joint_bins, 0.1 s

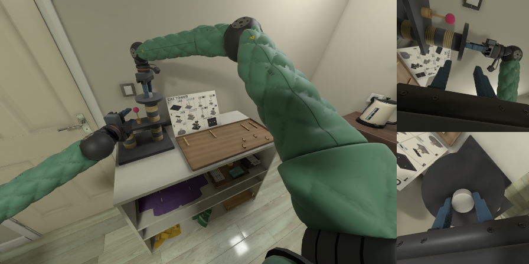R joints 118 15 -121 65 -56 82 161, 963 -53 1211, 0 0 -100, -86 51 0, 39. L joints 58 44 -60 131 0 -56 -24, 754 52 1188, 90 -43 0, 0 0 100, 44. Torso joints 690. Base. Head -22 34. Camera 147 -31 1467, 76 -31 -57, -38 -93 1

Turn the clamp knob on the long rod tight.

128 128 128 128 128 128 128 67 128 128 128 128 128 128 128 102 128 128 128 128 128 128
